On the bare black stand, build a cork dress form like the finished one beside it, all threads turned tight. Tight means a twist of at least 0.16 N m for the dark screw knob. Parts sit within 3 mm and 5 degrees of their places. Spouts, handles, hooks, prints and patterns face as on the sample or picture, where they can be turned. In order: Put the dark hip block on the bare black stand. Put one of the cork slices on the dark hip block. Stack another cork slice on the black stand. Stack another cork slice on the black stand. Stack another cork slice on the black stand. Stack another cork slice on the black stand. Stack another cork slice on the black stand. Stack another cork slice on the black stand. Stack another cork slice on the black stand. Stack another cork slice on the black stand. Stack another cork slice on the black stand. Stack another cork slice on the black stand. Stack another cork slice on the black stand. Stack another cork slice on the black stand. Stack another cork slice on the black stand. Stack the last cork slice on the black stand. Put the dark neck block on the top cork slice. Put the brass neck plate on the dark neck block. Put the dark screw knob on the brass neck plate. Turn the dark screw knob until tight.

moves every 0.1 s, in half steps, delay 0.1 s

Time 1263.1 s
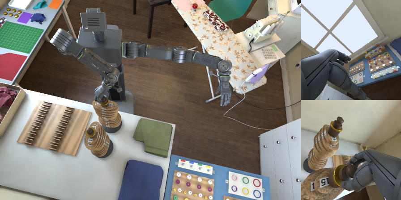C565 R451768376500600500419500442038t511512605i521563605m505563605r492536547l482535543e408689418 L629752379503595470491530595080t513510603i518411604m503410605r489410602l476412586e568741450

Rm501501500r500499504l500499503
Ri499500500
R495500504t501501500r500500502l500500501
Rl500500501
Rr500500502l500500501
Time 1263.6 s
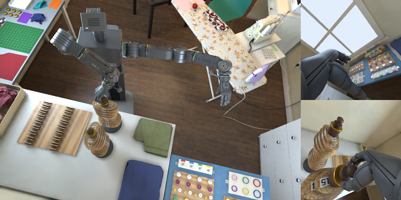C565 R451768376500600500419500442041t512512605i520566605m505565606r492534552l482533547e408689418 L629752379503595470491530595080t513510603i518411604m503410605r489410602l476412586e568741450

Rr500500503l501500503
hold
hold
R498500501500490500500e494504491
R498500501500476500500e478506481
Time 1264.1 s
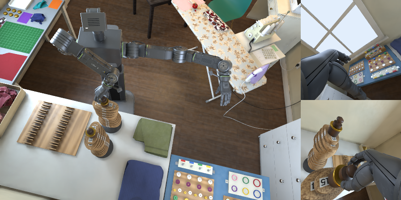C565 R451768376500600500419500442041t513512605i520566605m505565606r492534555l482533550e408689418 L629752379503595470491530595080t513510603i518411604m503410605r489410602l476412586e568741450

R498500501500450500500e451510466
R498498501500426500500e426514456
R498498501500398500500
R498498501499376498500
R499498502499362498500
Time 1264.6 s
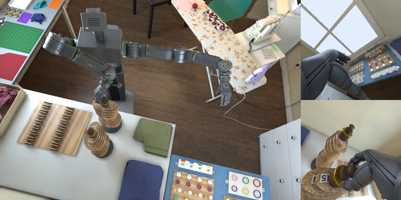C565 R451768376500600500444500417041t513512605i520566605m505565606r492534556l482533550e397690412 L630752379503595470491530595080t513510603i518411604m503410605r489410602l476412586e568741450

R499498504499356498500
R500500506498356501500e366550466
R499500504498356499500
R499500504498356499500e383578466
R497498503499354498500
